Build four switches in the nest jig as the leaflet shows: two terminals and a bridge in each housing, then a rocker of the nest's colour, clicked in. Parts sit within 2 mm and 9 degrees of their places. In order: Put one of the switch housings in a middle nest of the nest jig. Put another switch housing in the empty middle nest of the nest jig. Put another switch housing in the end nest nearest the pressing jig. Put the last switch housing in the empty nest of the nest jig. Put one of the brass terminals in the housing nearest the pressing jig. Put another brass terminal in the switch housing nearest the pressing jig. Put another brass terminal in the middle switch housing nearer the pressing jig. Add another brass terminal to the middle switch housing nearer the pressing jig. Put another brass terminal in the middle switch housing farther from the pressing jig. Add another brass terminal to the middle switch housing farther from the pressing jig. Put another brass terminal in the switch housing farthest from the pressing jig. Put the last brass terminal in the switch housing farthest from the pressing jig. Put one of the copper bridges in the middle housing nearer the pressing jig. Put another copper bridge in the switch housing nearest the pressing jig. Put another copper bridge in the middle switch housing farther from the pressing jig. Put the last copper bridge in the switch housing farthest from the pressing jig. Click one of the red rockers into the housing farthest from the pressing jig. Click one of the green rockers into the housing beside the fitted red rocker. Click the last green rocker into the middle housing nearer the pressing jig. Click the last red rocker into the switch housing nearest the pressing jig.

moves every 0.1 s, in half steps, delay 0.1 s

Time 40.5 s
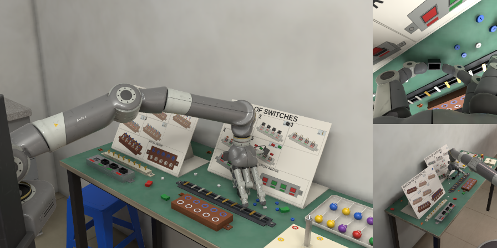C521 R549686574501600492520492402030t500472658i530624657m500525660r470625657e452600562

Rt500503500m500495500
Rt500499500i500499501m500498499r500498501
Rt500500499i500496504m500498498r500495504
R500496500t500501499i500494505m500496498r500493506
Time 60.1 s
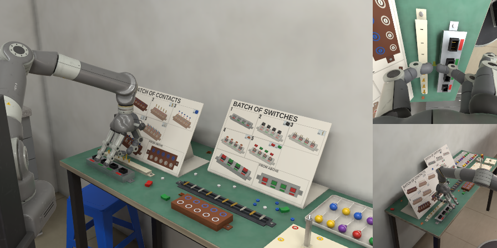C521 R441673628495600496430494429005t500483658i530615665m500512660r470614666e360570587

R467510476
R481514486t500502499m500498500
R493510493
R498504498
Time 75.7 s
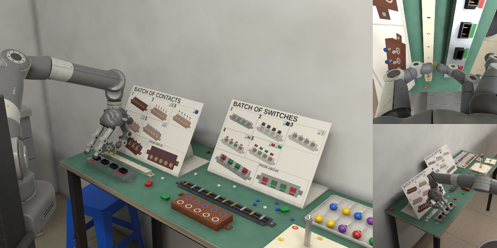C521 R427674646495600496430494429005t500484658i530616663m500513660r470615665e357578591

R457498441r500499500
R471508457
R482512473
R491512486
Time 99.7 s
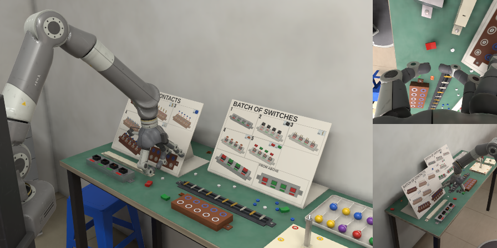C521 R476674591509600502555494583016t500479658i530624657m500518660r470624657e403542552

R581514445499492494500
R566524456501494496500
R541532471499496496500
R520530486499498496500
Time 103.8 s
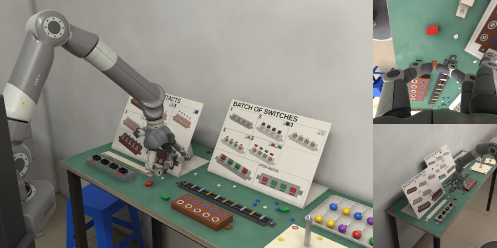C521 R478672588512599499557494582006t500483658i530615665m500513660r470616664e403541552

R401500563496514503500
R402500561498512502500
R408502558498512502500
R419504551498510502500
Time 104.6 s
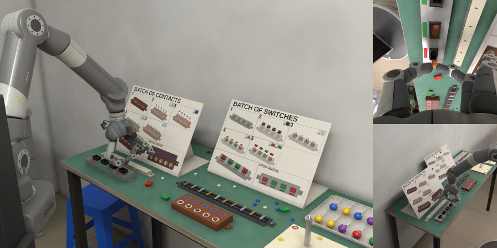C521 R442675611510599494569497572006t500483658i530615665m500513660r470616664e384541559

R493516504
R498508500500500502500
hold
hold
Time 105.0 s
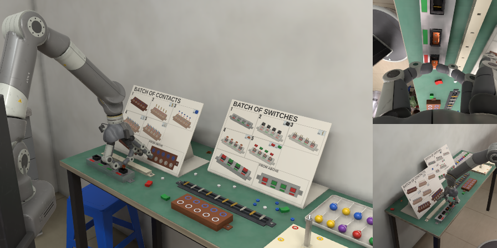C521 R440678612509599494570497572006t500483658i530615665m500513660r470616664e384543562

R502504500
R502510500
R500512500
R500510500
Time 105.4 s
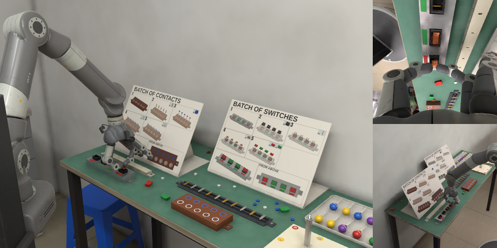C521 R440679612509599495570497572006t500483658i530615665m500513660r470616664e384543562

R500506500
R500504500
hold
hold
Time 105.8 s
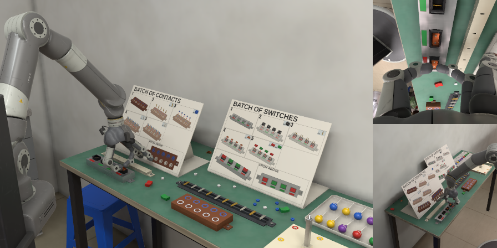C521 R440681612509599495570497572006t500483658i530615665m500513660r470616664e384544563

hold
Rt500501500i500502498m500499499
R500496500t500500499i500501500m500499500
R500488500500498500500t500498500m500502500
R500478500500494500500t500497500m500503500
R500464500500482500500t500496500i500503498m500506500r500502499
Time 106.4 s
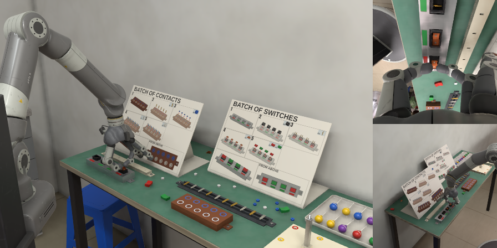C521 R440680612509599495570497572006t500483658i530614666m500513660r470616664e384544562

R500446500500466502500i500506496r500505496
R500426500500446502500i500507495r500506495
R500412502500430502500i500505495r500506495
R499410504499422504500i500504496r500504496
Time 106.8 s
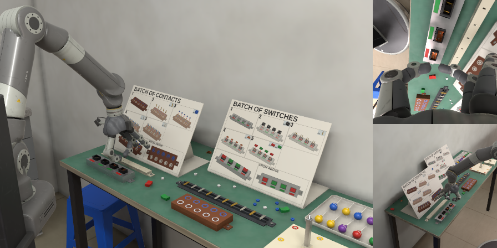C521 R440670612509600497554497584015t500480658i530619662m500518660r470619662e384538553

R499412506499418504500r500503497
R500418510499416504500i500502498
R498422511498416502500r500505496
R497424515496416503500i500501499
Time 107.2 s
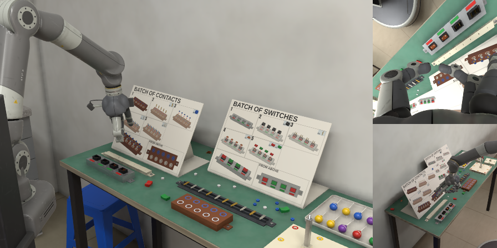C521 R440648613507600503487498599016t500479658i530624658m500519661r470621661e386532540

R496426519496418503500r500504496
R495430527496418503500r500501499
R493432534496416503500
R491444547496416501500
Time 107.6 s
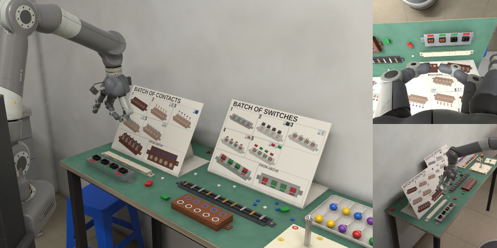C521 R439631617503600505429499571016t500479658i530624657m500519661r470625657e386531535

R486456562496416501500
R481478577496416501500
R479494588496418499500
R479502586496428499500
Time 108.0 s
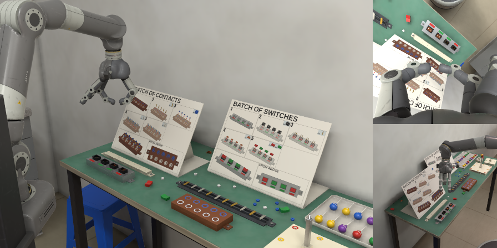C521 R436621630500600502401499513016t500479658i530624657m500519661r470625657e390534543

R480502580498438498500e511536563
R486502560500456500500e506528548
R490502541502474500500
R496500519502488500500
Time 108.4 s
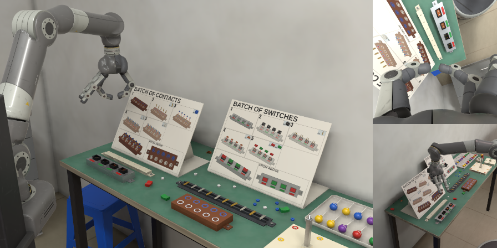C521 R431621647500600499406499466016t500479658i530624657m500519661r470625657e393542557

hold
hold
hold
R502498500
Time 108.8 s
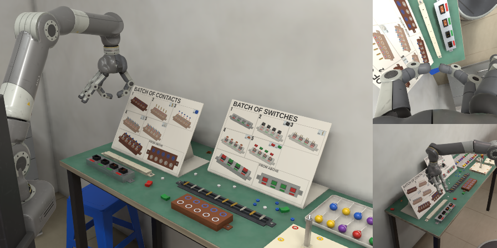C521 R431621650500600500408500461016t500479658i530624657m500519661r470625657e393543559

R502490500e500490500
R500474500e500474500
R500460500e500462500
R500458500e500460500
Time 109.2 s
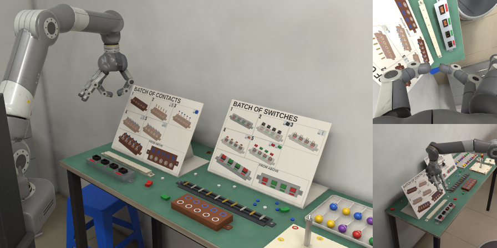C521 R431619650500600500408500461016t500479658i530624657m500519661r470625657e393540559

R500468500e500464500
R500484500e500478500
hold
R500500500
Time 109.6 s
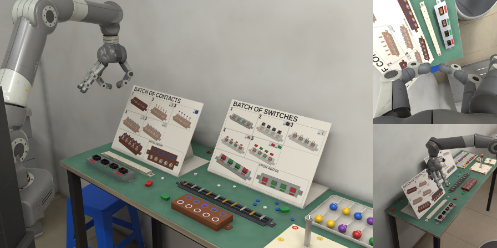C521 R431611650500600500408500461016t500479658i530624657m500519661r470625657e393533559

hold
hold
B500500500
B504500496
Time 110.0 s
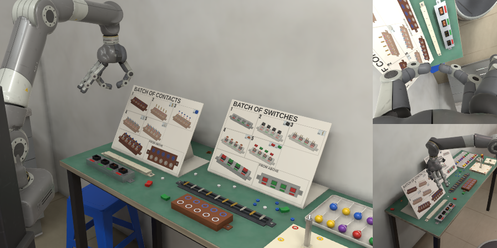C521 R431611650500600500408500461016t500479658i530624657m500519661r470625657e393533559

B515500487
B529500478
R505504505 B542500476
B551500469
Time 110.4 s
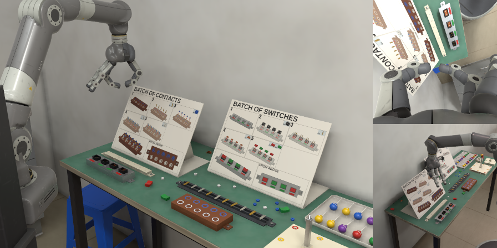C521 R439611651500600501406501466016t500479658i530624657m500519661r470625657e398533564

B556499462
B558499458
B556500459
B551500462
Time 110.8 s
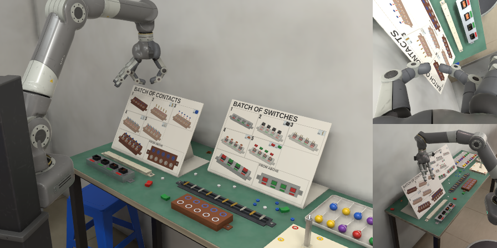C521 R466611667500600500402500480016t500479658i530624657m500519661r470625657e412533584

B543500466
R501498496 B531501475
B518501486
R493496497
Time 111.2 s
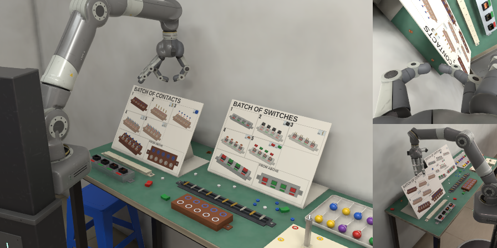C521 R488612676500600500401500490016t500479658i530624657m500519661r470625657e424533599

hold
hold
hold
hold
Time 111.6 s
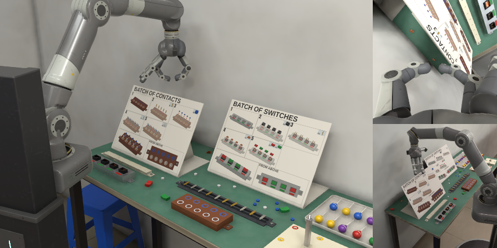C521 R488611676500600500400500490016t500479658i530624657m500519661r470625657e425533600

hold
hold
hold
hold
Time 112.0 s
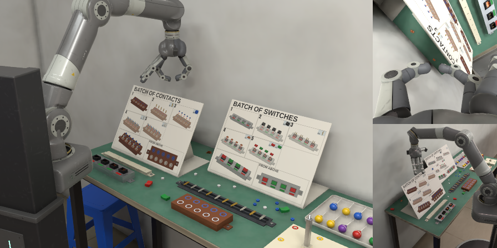C521 R488611676500600500400500491016t500479658i530624657m500519661r470625657e425533600

R515508505500516502500t500501500m500499499 B500500500
R535520511501534504500i500498502m500497499r500497502
R559536519503552505500t500500501i500501500m500499499r500499500
R572548524505566505500t500501500i500498502m500498499r500498502
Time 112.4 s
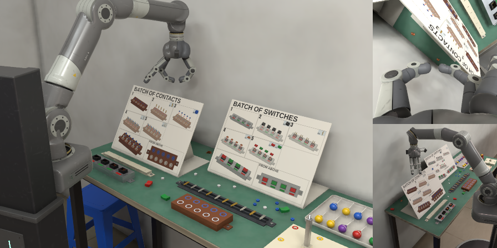C521 R492613677499600500400499504015t500479658i530624657m500518660r470624657e428535603

R571562516505558503500i500501499m500501500r500502499
R560576506506538499500t500501500m500501501
R545588491505508495500
R532596479501480496500
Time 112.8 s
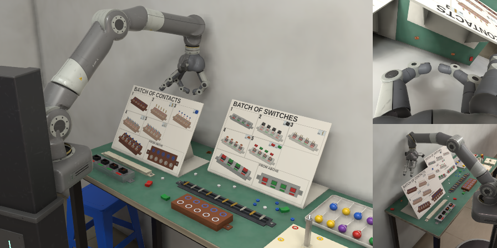C521 R508629680497600505410496544014t500480658i530624657m500518660r470625657e438546610

R523600473500460498500
R516596470500450500500
R510584471501456504500
R508576478503470505500
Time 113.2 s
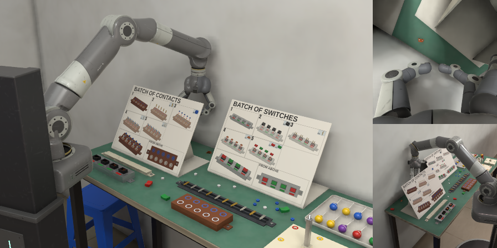C521 R513651674496600503401496515014t500480658i530625657m500518660r470624657e445550609

R511580482505490505500
R514586481506510507500e529532502
R523584483506526507500
R528578488506534507500
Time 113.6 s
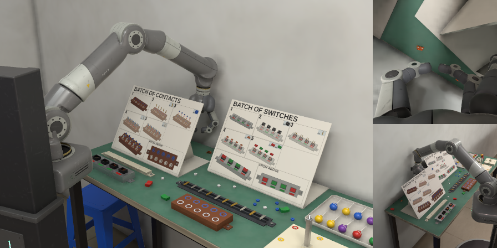C521 R516669670491599506401490512014t500480658i530625657m500518660r470624657e452557609

R525560493505530505500
R517540494503520504500
R506518499502510502500
R502504500
